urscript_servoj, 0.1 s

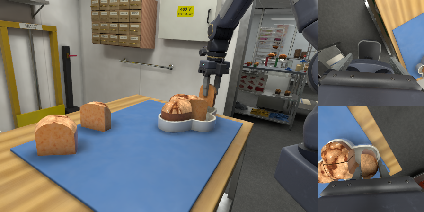R joints 59 11 -38 105 12 47 -16, 47 -594 109, 0 -1 -100, -100 -8 0, 40. L joints -49 21 -4 91 -13 83 48, 349 -9 317, 0 0 -100, 0 -100 0, 110. Torso joints 541. Base. Camera 534 0 281, -39 -86 -31, -92 39 7
servoj([1.0350, 0.1905, -0.6571, 1.8256, 0.2016, 0.8142, -0.2822]) # right
rq_move(162) # right
servoj([-0.8489, 0.3720, -0.0681, 1.5801, -0.2224, 1.4450, 0.8388]) # left
rq_move(0) # left
set_torso([0.541])
set_base([0.000, 0.000, 0.0000])

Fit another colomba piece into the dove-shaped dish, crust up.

servoj([1.0491, 0.2134, -0.6510, 1.8240, 0.2251, 0.8036, -0.3022]) # right
rq_move(169) # right
servoj([-0.8494, 0.3733, -0.0679, 1.5790, -0.2225, 1.4455, 0.8396]) # left
set_base([0.000, 0.000, 0.0005])
